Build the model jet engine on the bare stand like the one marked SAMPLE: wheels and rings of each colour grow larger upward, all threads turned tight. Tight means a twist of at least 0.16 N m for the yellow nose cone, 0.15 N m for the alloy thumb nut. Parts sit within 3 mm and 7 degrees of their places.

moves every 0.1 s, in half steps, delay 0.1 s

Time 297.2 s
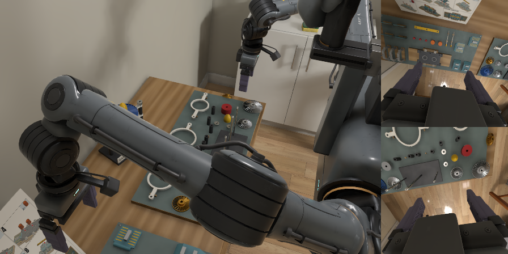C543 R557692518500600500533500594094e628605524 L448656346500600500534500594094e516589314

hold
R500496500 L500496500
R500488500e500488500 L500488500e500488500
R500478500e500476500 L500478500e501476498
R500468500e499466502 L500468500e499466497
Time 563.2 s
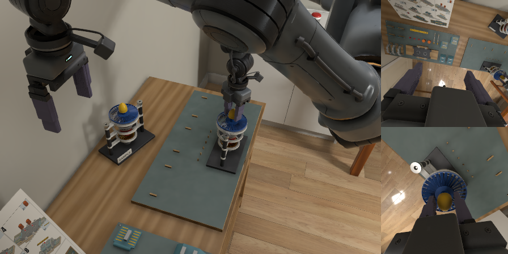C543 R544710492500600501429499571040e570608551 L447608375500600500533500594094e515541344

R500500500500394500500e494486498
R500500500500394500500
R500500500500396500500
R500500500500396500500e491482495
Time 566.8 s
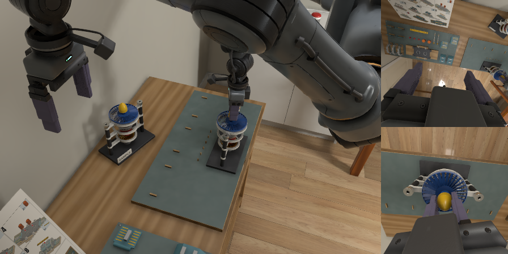C543 R544710492500600500485500401031e570607551 L447608375500600500533500594094e515541344

R497500501499604502500e506506502
R497500501500606500500
R497500501500606500500
R497500501500604500500
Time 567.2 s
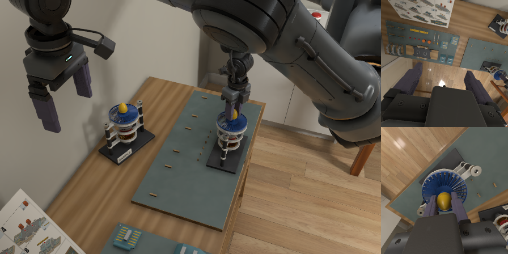C543 R544710492500600500418500443031e571609552 L447608375500600500533500594094e515541344

R497500501500604500500
R497500501500604500500e504508501
R497500501500604500500
R497500501500604500500
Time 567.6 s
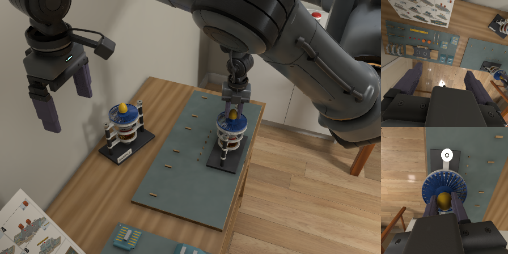C543 R544710491500600500402500520031e573612552 L447609375500600500533500594094e515541344

R497500501500604500500
R497500501500604500500e494490498
R499500502500604500500
R499500502500606500510e500498500
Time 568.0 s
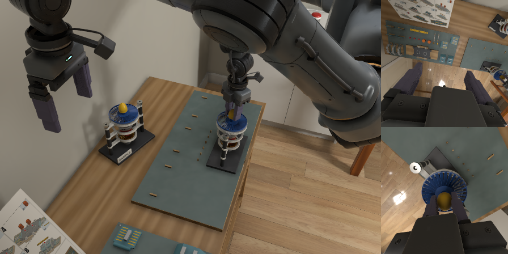C543 R544710492500600500446500584031e573613552 L447608375500600500533500594094e516541345

R499500502500606500509
R500500500500580500500
R500500500500538500500
R500500500
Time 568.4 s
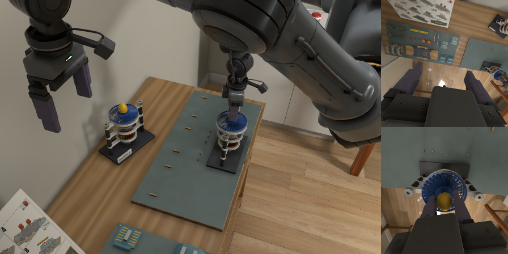C543 R544710492500600500510500599040e574614552 L447608375500600500533500594094e515541344

hold
hold
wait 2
R500500500500454500500
R500500500500410500500e494486500
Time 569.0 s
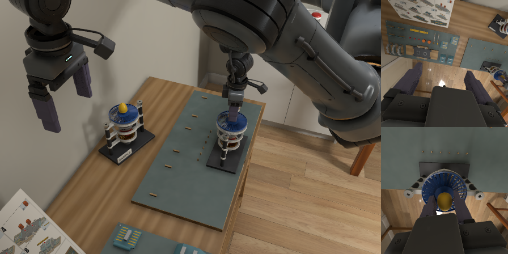C543 R544710492500600500506500600040e574614552 L447608375500600500533500594094e515541344

R500500500500398500500
R500500500500396500500
R500500500500396500500
R500500500500396500500e492486497
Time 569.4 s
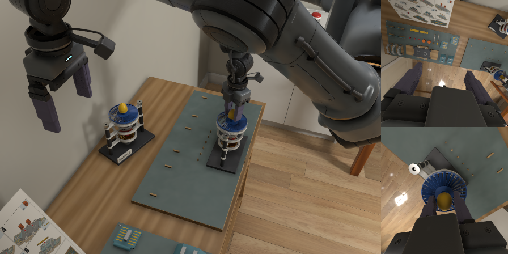C543 R544710492500600500433500574040e573612552 L447608375500600500533500594094e515541344

R500500500500396500500
R498498499500396500500
R501500498500396500500e491484497
R500500500499394502500
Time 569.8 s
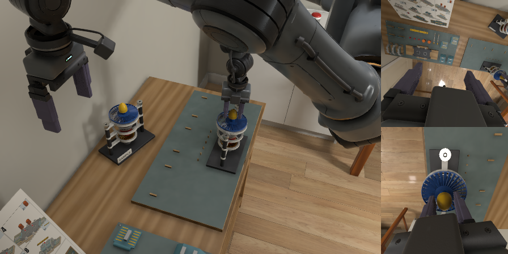C543 R544710492500600500400500503040e571610552 L447608375500600500533500594094e515541344

R499500502500396500500
R500500500500396500500
R498500499500396500500e492486497
R502500501500396500500
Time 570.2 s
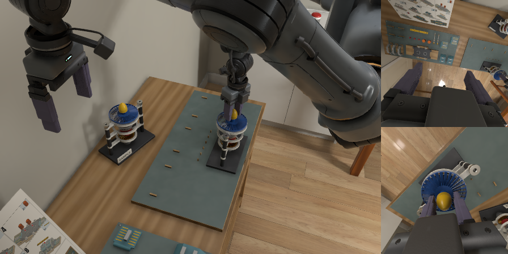C543 R544710491500600500429500429040e570607552 L447608375500600500533500594094e516541345

R500500500499396502500
R500500500500396500500e491482497
R500500500500396500500
R498500499500396500500
